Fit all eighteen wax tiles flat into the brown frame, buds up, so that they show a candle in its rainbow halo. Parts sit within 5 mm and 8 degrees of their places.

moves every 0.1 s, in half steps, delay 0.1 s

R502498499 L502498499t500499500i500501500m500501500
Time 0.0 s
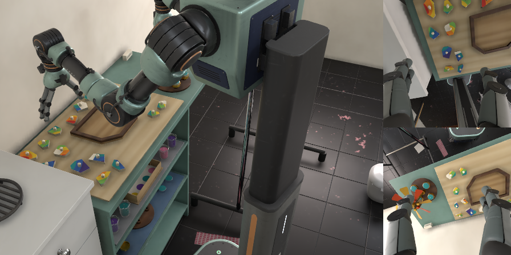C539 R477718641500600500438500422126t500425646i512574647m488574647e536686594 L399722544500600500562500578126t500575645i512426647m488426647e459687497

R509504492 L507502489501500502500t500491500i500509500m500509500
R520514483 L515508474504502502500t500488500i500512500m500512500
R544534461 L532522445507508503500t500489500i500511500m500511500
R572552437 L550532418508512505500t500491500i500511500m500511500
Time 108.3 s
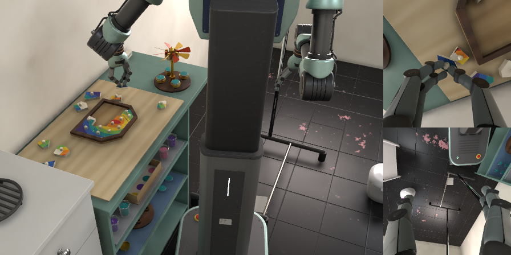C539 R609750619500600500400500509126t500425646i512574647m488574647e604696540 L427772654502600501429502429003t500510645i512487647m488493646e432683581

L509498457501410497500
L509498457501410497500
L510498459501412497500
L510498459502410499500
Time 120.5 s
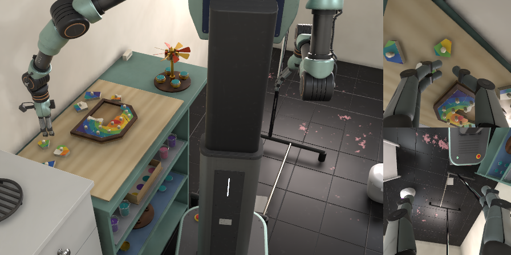C539 R609750619500600500400500509126t500425646i512574647m488574647e604696540 L367775573501600500471500596019t500519646i512483647m488483647e416656560

L493516493
L500510496
L502504499498500501500
hold
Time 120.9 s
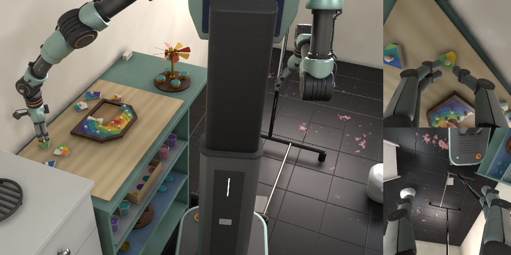C539 R609750619500600500400500509126t500425646i512574647m488574647e604696540 L365778571500600501465500594019t500519646i512483647m488483647e418661561

hold
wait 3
L501496502
hold
hold
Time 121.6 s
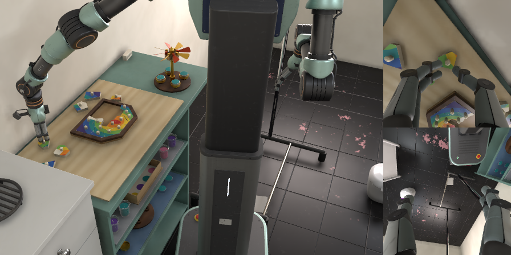C539 R609750619500600500400500509126t500425646i512574647m488574647e604696540 L364778571500600500464500593019t500519646i512483647m488483647e418661561

L501510502
L501522502
L503524501
L503516501
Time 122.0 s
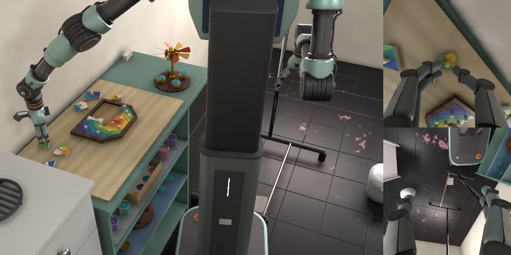C539 R609750619500600500400500509126t500425646i512574647m488574647e604696540 L364781571501600500464500593019t500519646i512483647m488483647e420667565

hold
hold
hold
hold
L502500499t500496500i500504500m500504500
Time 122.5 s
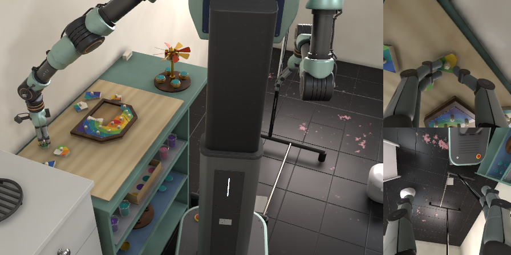C539 R609750619500600500400500509126t500425646i512574647m488574647e604696540 L364783571500600500464500593019t500519646i512483647m488483647e421669566

Lt500495500i500505500m500505500
L502500499t500495500i500505500
L502498499t500495500i500505500m500505500
Lt500495500i500505500m500505500
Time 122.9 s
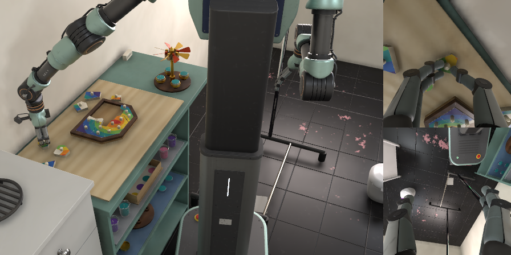C539 R609750619500600500400500509126t500425646i512574647m488574647e604696540 L364783571500600500464500593009t500514646i512488647m488488647e422669567

L502492499t500495500i500505500m500505500
L500480500t500500499i500500499m500505500
L501466502501502502500t500501499i500500499m500505500
L506456506501512502500t500496498i500505498m500501499
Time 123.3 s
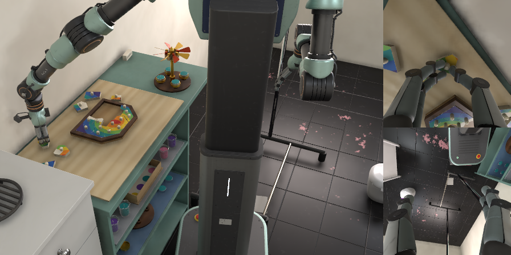C539 R609750619500600500400500509126t500425646i512574647m488574647e604696540 L364780571500600500465500594005t500513646i512488647m488493647e419664563

L514454515500526500500t500494499m500501499
L526462531500552500500t500494499
L534470545498576501500
L542480554498594501500
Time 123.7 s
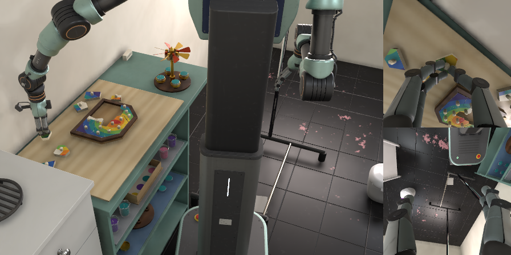C539 R609750619500600500400500509126t500425646i512574647m488574647e604696540 L368772577499600500498500600002t500510646i512488647m488494646e412649561

L541492555498596501500t500497499i500506498
L543498555500598500500
L543498551500596500500
L545496550500596500500
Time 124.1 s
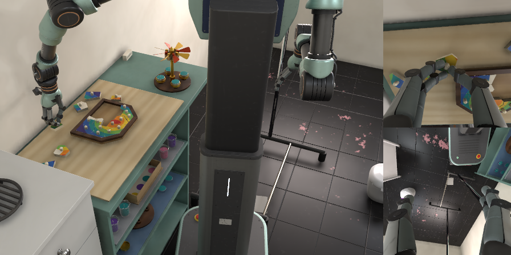C539 R609750619500600500400500509126t500425646i512574647m488574647e604696540 L377771588498600500562501579002t500511646i512488647m488494646e410644565

L546498549501598502500
L547498546501596502500
L549498545501596502500
L549498542501596502500
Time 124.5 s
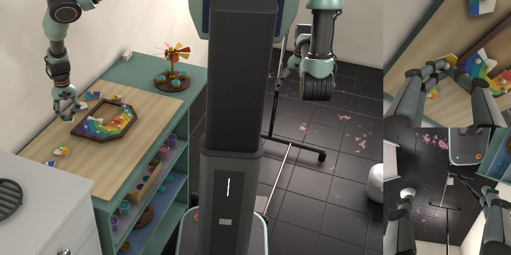C539 R609750619500600500400500509126t500425646i512574647m488574647e604696540 L386771597498600501598502521002t500511646i512488647m488494646e409642568

L551498541501598502500
L554498538501596502500
L555498536501594502500
L557498535501596502500
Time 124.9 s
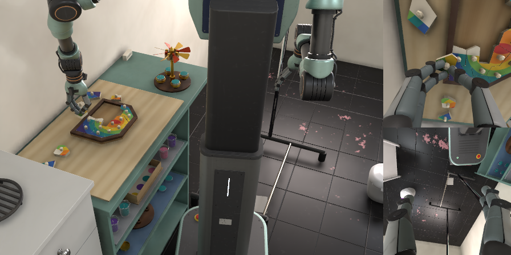C539 R609750619500600500400500509126t500425646i512574647m488574647e604696540 L396771606498600504589503454002t500511646i512488647m488494646e408642569

L558498533500598500500
L557496531502598499500
L558498530502596499500
L562498528503598501500
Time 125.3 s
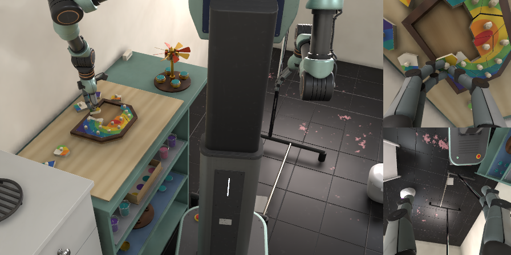C539 R609750619500600500400500509126t500425646i512574647m488574647e604696540 L408771612501600505539504408002t500511646i512488647m488494646e410646567

L563498527502598499500
L562496525502598499500
L562498525502596499500
L555504520502582499500
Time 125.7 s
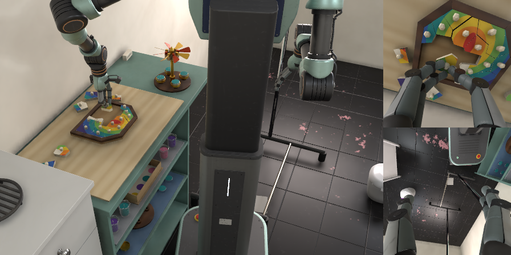C539 R609750619500600500400500509126t500425646i512574647m488574647e604696540 L420771618505600504471505404002t500511646i512488647m488494646e413652565

L541512517500562500500
L525520510500538500500
L514524503500520500500
L507520500
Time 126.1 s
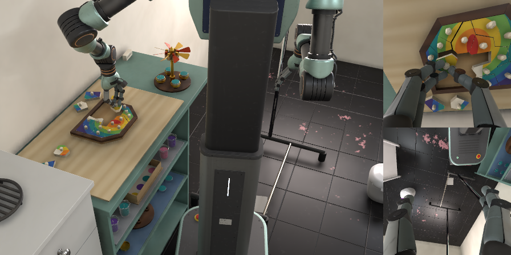C539 R609750619500600500400500509126t500425646i512574647m488574647e604696540 L426775620506600502443505418002t500511646i512488647m488494646e419663561

L502510499500502500500
L502504499
hold
hold
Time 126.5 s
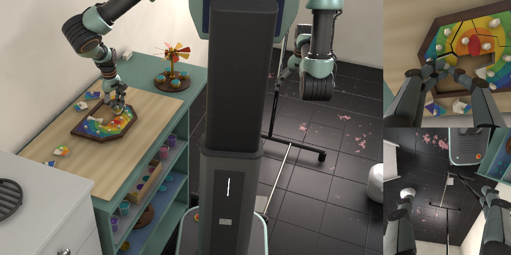C539 R609750619500600500400500509126t500425646i512574647m488574647e604696540 L427777620506600502442505418002t500511646i512488647m488494646e421665560

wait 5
L501500497501506502500
L502502496501510502500
L502508496500508500500
L503512498
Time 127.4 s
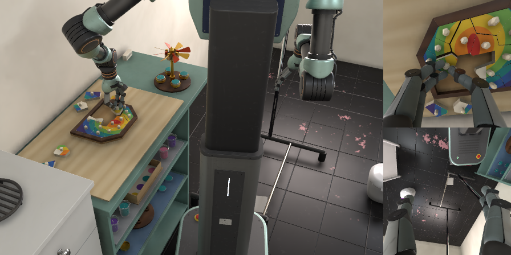C539 R609750619500600500400500509126t500425646i512574647m488574647e604696540 L426778620506600502439505421002t500511646i512488647m488494646e421666560

L504512500
L506510501
L504506500
L503504498
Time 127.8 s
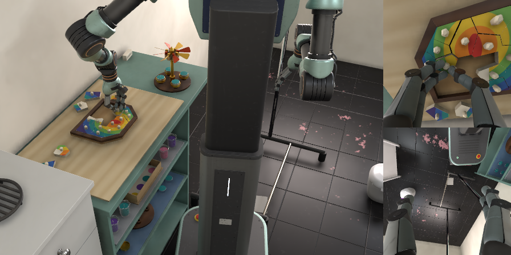C539 R609750619500600500400500509126t500425646i512574647m488574647e604696540 L427780620506600502439506421002t500511646i512488647m488494646e424669560

hold
hold
hold
L500500500t500498499i500503499
L502502499t500499500i500501500
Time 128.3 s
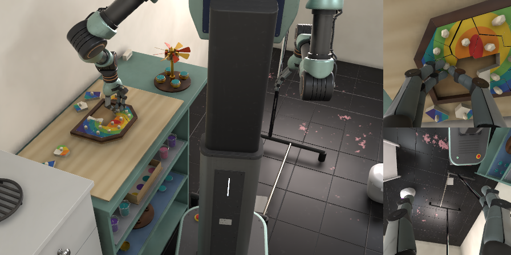C539 R609750619500600500400500509126t500425646i512574647m488574647e604696540 L427781620506600502439505421002t500511646i512488647m488494646e424669560

Lt500502500i500498500m500498500
Lt500503500i500497500m500497500
L500498500t500505500i500496500m500495500
L500494500t500508500i500493499m500491500
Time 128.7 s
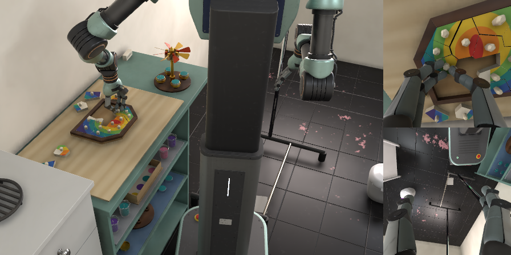C539 R609750619500600500400500509126t500425646i512574647m488574647e604696540 L427781620506600502439505421007t500513645i512485648m488492646e424669560

L502478499t500508500i500496499m500491500
L500464500500498500500t500504500i500498499m500493501
L484460505501490502500i500501500
L462468511501480502500i500501500
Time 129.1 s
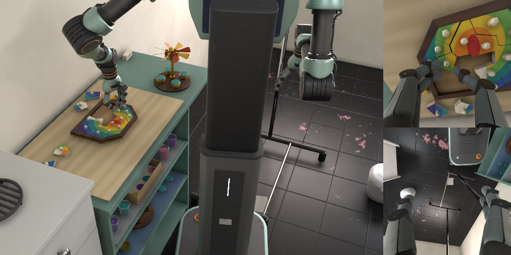C539 R609750619500600500400500509126t500425646i512574647m488574647e604696540 L426776620505600503441505420020t500519646i512482647m488483646e419663561

L424480521499460503500
L386492532498442504500
L364498539496430505500
L363500540496430505500
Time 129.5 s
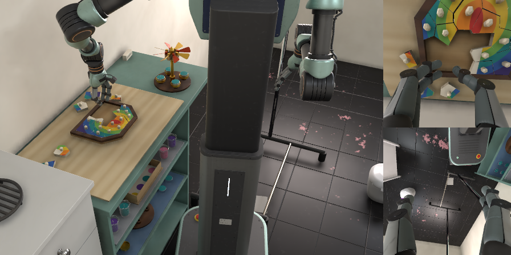C539 R609750619500600500400500509126t500425646i512574647m488574647e604696540 L405773626502600502473503404019t500519646i512482647m488483647e415660569

L382502533495438503500
L410508525497452502500
L447514514499470503500
L475518506499486503500
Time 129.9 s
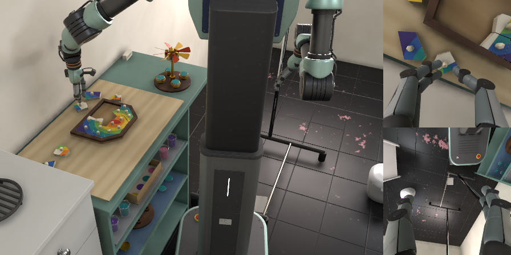C539 R609750619500600500400500509126t500425646i512574647m488574647e604696540 L385775632501600501508500400019t500519646i512482647m488483647e419668578

L493514500
L500508500
L502504499
hold
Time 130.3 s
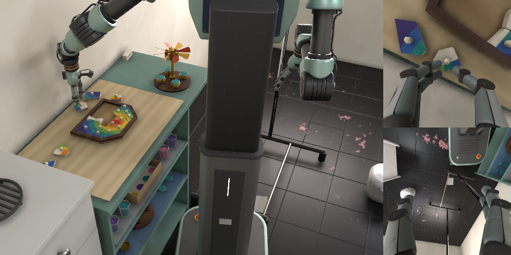C539 R609750619500600500400500509126t500425646i512574647m488574647e604696540 L384778632500600500510500400019t500519646i512482647m488483647e421671580

hold
hold
hold
L501508497
L501520497
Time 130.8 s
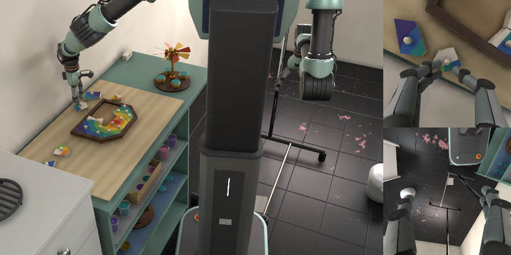C539 R609750619500600500400500509126t500425646i512574647m488574647e604696540 L384778632500600500510500400019t500519646i512482647m488483647e422672581

L502524499
L503516501
L503506501
hold
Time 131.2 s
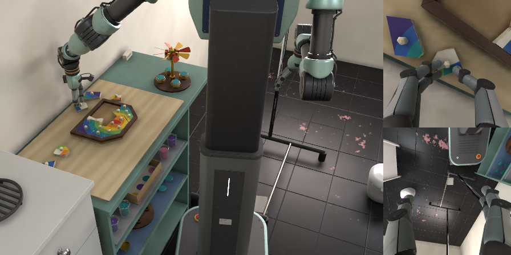C539 R609750619500600500400500509126t500425646i512574647m488574647e604696540 L384782632500600500510500400019t500519646i512482647m488483647e424675583

L502498499
hold
Lt500495500i500504500m500504500
Li500505500m500505500
L500500500t500495500i500505500m500505500
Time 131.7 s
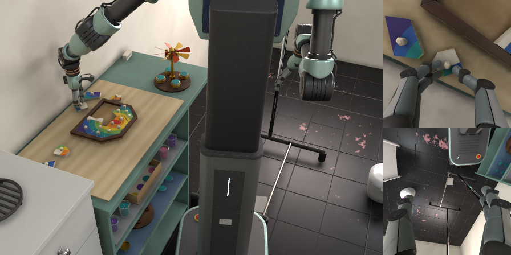C539 R609750619500600500400500509126t500425646i512574647m488574647e604696540 L384783632500600500510500400016t500517646i512484647m488484647e424675584

Lt500495500i500505500m500505500
Lt500495500i500505500m500505500
L503496498t500495500i500505500m500505500
L503492498t500500499i500501500m500505500
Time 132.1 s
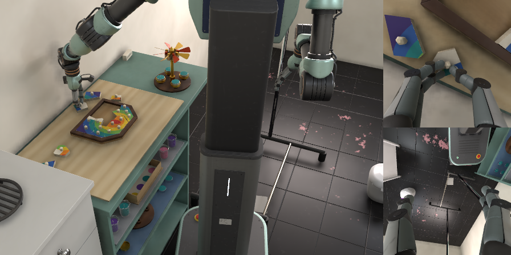C539 R609750619500600500400500509126t500425646i512574647m488574647e604696540 L384783632500600500510500400006t500512646i512488647m488490647e425675584

L502480499t500498499i500502499m500501500
L501466497t500495498i500505498m500502499
L503456498500510500500
L510456494500524500500
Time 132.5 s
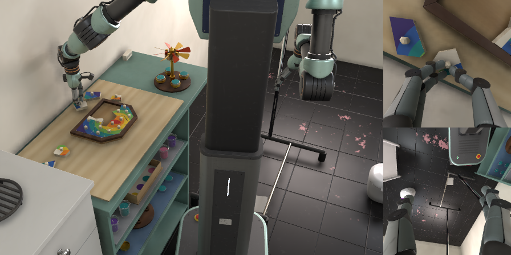C539 R609750619500600500400500509126t500425646i512574647m488574647e604696540 L384779632500600500509500400003t500511646i512488647m488493646e421671580

L519460488502548499500t500497499
L527468483502568499500
L532480480501582497500
L532492480501588497500
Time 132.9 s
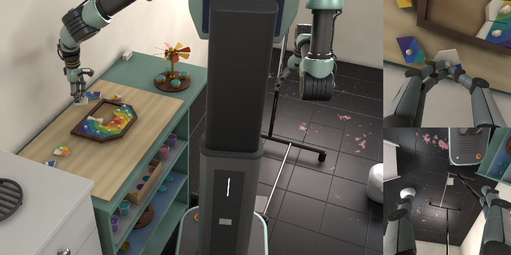C539 R609750619500600500400500509126t500425646i512574647m488574647e604696540 L388772630500600501472501404002t500511646i512488647m488494646e415661574

L531498481501586497500
L531498481501586497500
L532498483501588497500
L532498483501590497500
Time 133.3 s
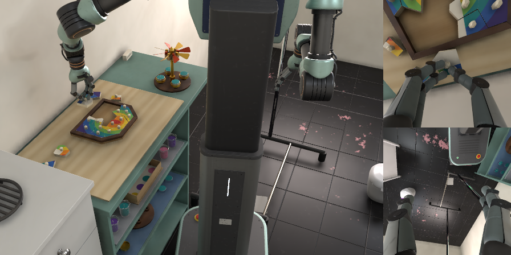C539 R609750619500600500400500509126t500425646i512574647m488574647e604696540 L394771626503600500422502438002t500511646i512488647m488494646e414658572

L532498480499588498500
L532498480499588498500
L533498482499588498500
L532496483499588498500
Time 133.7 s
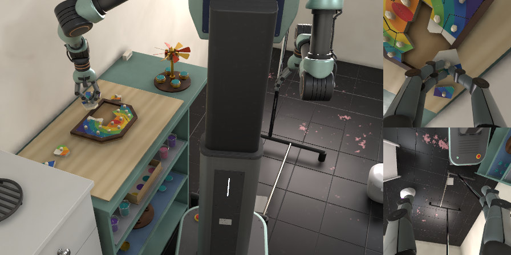C539 R609750619500600500400500509126t500425646i512574647m488574647e604696540 L401772622504600498400503496002t500511646i512488647m488494646e413656570

L532496483497588499500
L529498482497584499500
L527506483497572499500
L522512486497556499500
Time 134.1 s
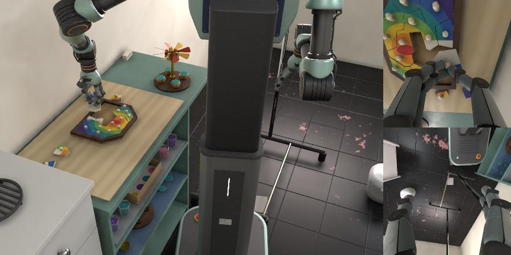C539 R609750619500600500400500509126t500425646i512574647m488574647e604696540 L406772619502600495415505553002t500511646i512488647m488494646e413655568

L515520493500536500500
L507522496500518500500
L505518497
L503510498
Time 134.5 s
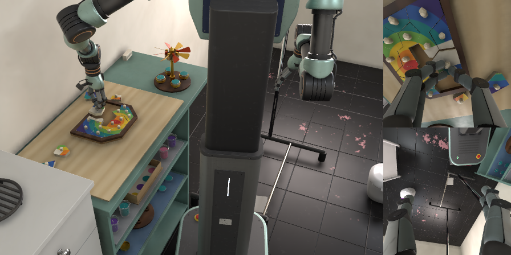C539 R609750619500600500400500509126t500425646i512574647m488574647e604696540 L409776617501600494430505571002t500511646i512488647m488494646e417661566

L502504499
hold
hold
hold
